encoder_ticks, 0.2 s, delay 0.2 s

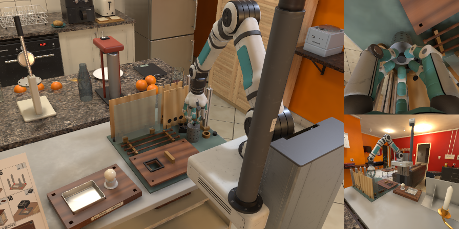R joints 13 38 106 0 36 -18, 563 -120 126, 0 0 -100, 100 8 0, 29, tips 0 -23 146, 21 -7 146, 13 18 146, -13 18 146, -21 -7 146. Torso joints 860. Base. Camera -428 679 935, 70 -47 -53, -53 -84 5
2201,2476,3259,2044,2455,1845,29,0,-23,146,21,-7,146,13,18,146,-13,18,146,-21,-7,146,860,0,0,2048

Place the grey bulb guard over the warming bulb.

2201,2494,3257,2044,2438,1845,28,0,-22,146,20,-7,146,12,17,146,-12,17,146,-20,-7,146,860,0,0,2048
